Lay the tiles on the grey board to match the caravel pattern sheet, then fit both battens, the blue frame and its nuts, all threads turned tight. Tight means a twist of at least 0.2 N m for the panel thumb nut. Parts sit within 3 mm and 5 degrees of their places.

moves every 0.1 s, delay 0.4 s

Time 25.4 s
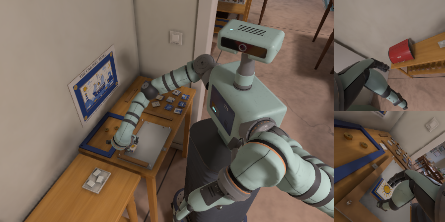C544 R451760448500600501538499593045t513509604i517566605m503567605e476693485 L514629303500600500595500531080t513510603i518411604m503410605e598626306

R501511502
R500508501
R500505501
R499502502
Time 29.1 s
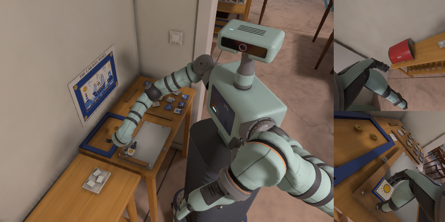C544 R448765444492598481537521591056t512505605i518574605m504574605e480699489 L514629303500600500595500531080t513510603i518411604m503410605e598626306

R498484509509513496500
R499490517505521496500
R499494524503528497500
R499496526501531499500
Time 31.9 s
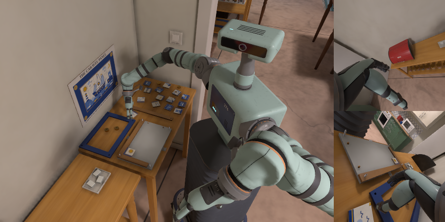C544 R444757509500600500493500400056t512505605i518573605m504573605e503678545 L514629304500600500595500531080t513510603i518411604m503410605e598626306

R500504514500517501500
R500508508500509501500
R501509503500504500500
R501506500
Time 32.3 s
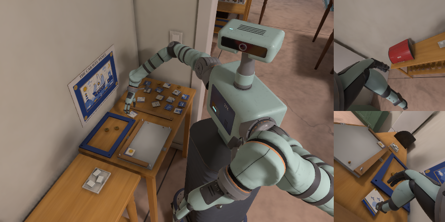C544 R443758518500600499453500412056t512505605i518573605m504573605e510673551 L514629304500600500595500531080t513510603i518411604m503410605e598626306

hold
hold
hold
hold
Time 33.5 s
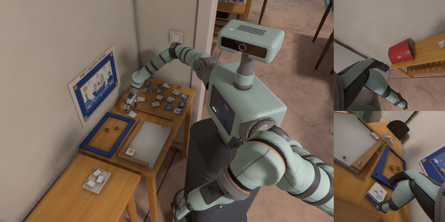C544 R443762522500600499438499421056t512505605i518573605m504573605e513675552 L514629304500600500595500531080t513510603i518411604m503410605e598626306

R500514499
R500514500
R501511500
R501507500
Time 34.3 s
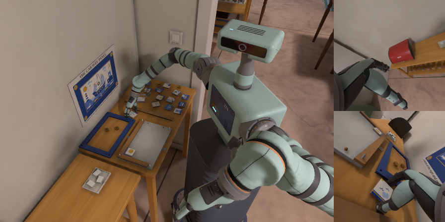C544 R442769522500600500439500421056t512505605i518573605m504573605e512682550 L514629304500600500595500531080t513510603i518411604m503410605e598626306

Rt500505500i500495500m499495500
Ri500495500
Rt500505500i500495500m500495500
Rt500505500i500495500m500495500
Rt500501500i500499500m501500500
Rt501509500i499495500m500499500
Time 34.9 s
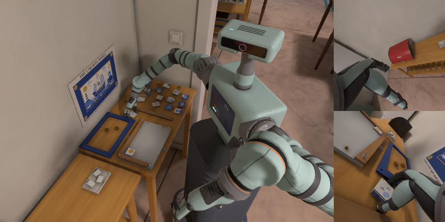C544 R442770522499600500438500421052t512507604i518571605m503571605e512682550 L514629304500600500595500531080t513510603i518411604m503410605e598626306

Rt501517498i499490499m500496499
R501497500t502522497i499487498m500494499
R501486500m500493499
R501473499500499500500t501521496i500485497m500491498
R502470495500495500500
R504473488500491500500i500486498
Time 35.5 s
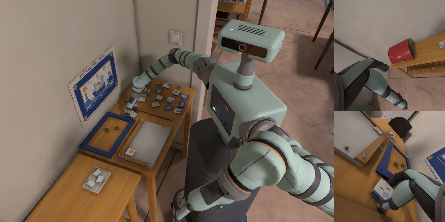C544 R443770522499600500438500421046t512509605i518568605m503568605e512682550 L514629304500600500595500531080t513510603i518411604m503410605e598626306

R506481477500483500500e492491498
R507490468500474500500
R508496462500470499500
R509498460500469499500
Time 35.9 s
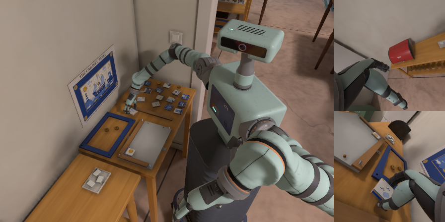C544 R443762521499600500441500419045t512510604i518567605m503567605e513675552 L514629304500600500595500531080t513510603i518411604m503410605e598626306

R510498460500468500500
R510498460500468500500
R510498459500468499500
R510498459500468499500e474512474
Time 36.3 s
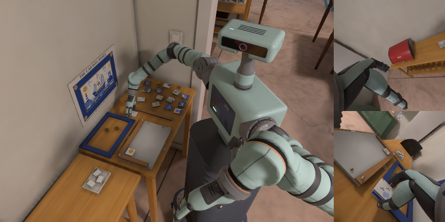C544 R445757508499600501472500404045t512510604i518567605m503567605e508675550 L514629304500600500595500531080t513510603i518411604m503410605e598626306

R509498459500468500500
R509498460500469500500
R509499460500469499500
R509499460500468500500
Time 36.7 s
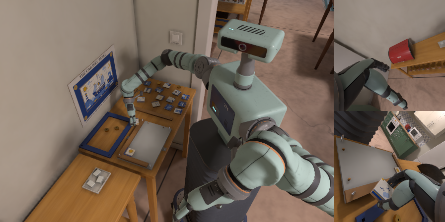C544 R449757490500600501520501402045t512510604i518567605m503567605e500682542 L514629304500600500595500531080t513510603i518411604m503410605e598626306

R510499460500469500500
R510500462500470500500
R507501471500477500500
R505502482500486500500
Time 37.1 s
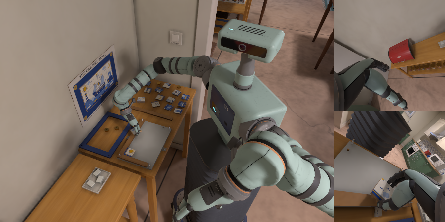C544 R453757472500600500564500423045t512510604i518567605m503567605e489687529 L514629303500600500595500531080t513510603i518411604m503410605e598626306

R503505492500493500500
R502506498
R501503501
hold
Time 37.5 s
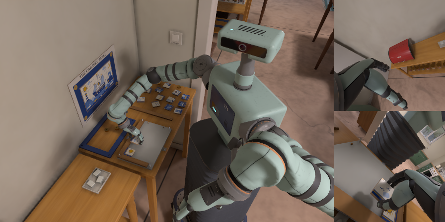C544 R456758456500600500590500457045t512510604i518567605m503567605e481690513 L514629303500600500595500531080t513510603i518411604m503410605e598626306

hold
hold
hold
hold
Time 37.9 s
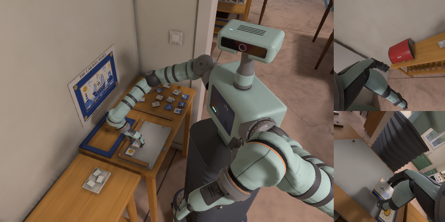C544 R457760454500600500593500463045t512510604i518567605m503567605e481692509 L514629303500600500595500531080t513510603i518411604m503410605e598626306

R500500501
hold
R501499501
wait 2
R500503501
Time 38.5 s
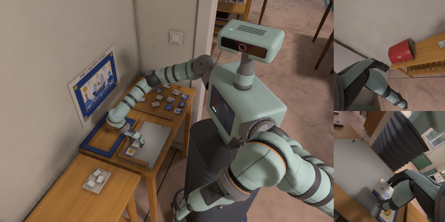C544 R457760454500600500593500463045t512510604i518567605m503567605e481692509 L514629303500600500595500531080t513510603i518411604m503410605e598626306

R500509500
R501511500
R501511501
R500508500
R500505500
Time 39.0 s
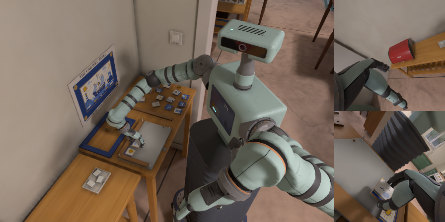C544 R456761454500600500593500463045t512510604i518567605m503567605e481692508 L514629303500600500595500531080t513510603i518411604m503410605e598626306

R500502499
R500499497
hold
R500499500
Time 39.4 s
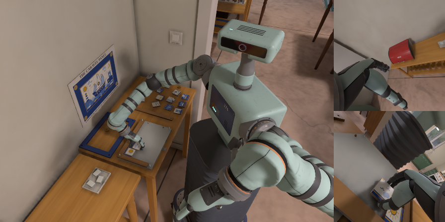C544 R456766454500600500593500463045t512510604i518567605m503567605e481695506 L514629303500600500595500531080t513510603i518411604m503410605e598626306

hold
hold
Rt500511499i500493499m500496500
Rt500499500i500499500m500499500
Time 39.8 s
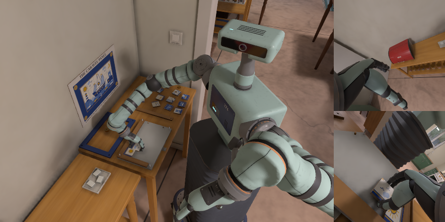C544 R456767453500600500593500463045t513510604i518567605m503567605e481696505 L514629303500600500595500531080t513510603i518411604m503410605e598626306

Ri500501500m500501500
Rt500499500i500502500m500502500
Rt500499500i500503500m500503500
Rt500498500i500503500m500503500
Rt500497500i500505500m500505500
Rm500505500
Ri500502500
hold
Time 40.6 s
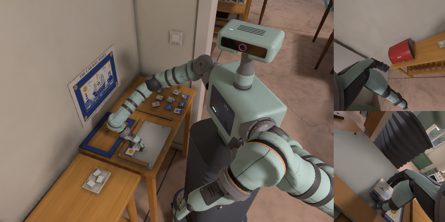C544 R456767453500600500593500463050t513507604i518569605m503570605e481696505 L514629303500600500595500531080t513510603i518411604m503410605e598626306

R501498502502500503500
R503496503503500508500
R505494505504500512500
R504494507505500513500
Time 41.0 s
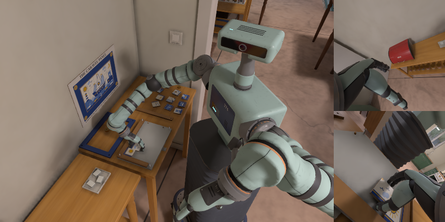C544 R456767453500600500593500463057t513504604i518573605m503574605e481696505 L514629303500600500595500531080t513510603i518411604m503410605e598626306

R499496508504500510500m500498500e500492510
R492498507t500501500e497494502
R488499505i499500500
R488499504
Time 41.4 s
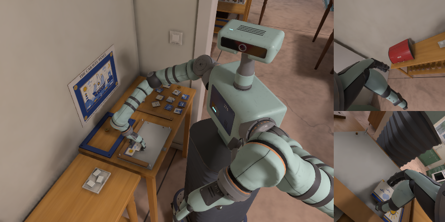C544 R457766454486599506592515463057t513504604i518573605m503575605e482694510 L514629303500600500595500531080t513510603i518411604m503410605e598626306

R493498503
R498498502
hold
Ri500499500
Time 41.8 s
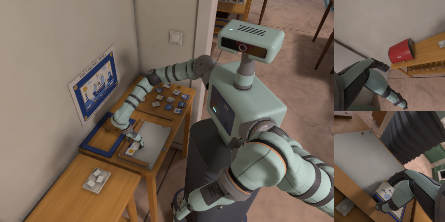C544 R453765457480598508591521464056t513505604i518574605m503573605e481692512 L514629303500600500595500531080t513510603i518411604m503410605e598626306

hold
R501499500t500498500i500501500m501502500
R504499499m501502501
R504494500499500497500i500502500
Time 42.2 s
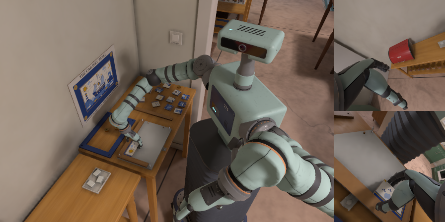C544 R451765457481598508591521464057t513505604i518574605m503574605e481692511 L514629303500600500595500531080t513510603i518411604m503410605e598626306

R502486501496500492500i500501500
R500482503495500489500
R501483506496499489500m500500499
R504486516497496491500
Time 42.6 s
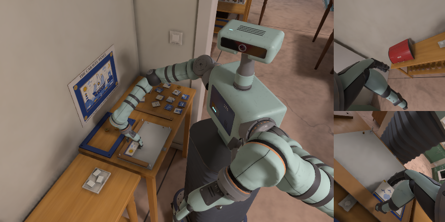C544 R452765457481598508591521464059t513504604i518575605m504576605e481692511 L514629303500600500595500531080t513510603i518411604m503410605e598626306

R509490532498493494500
R514494545499491497500
R517497553500489499500
R518499556500488499500
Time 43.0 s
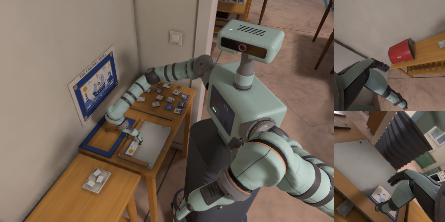C544 R453758459496600502593505464060t513503604i518576605m504576605e480689511 L514629303500600500595500531080t513510603i518411604m503410605e598626306

R519500557500488499500
R518500556500488500500
R518499556501487500500
R518499556501487499500
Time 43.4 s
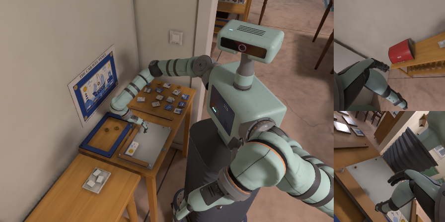C544 R459756479499600500598501478060t513503604i518576605m504576605e485685523 L514629303500600500595500531080t513510603i518411604m503410605e598626306

R518499556501488499500
R518499556501488500500
R518499556500488500500
R518499555500488500500
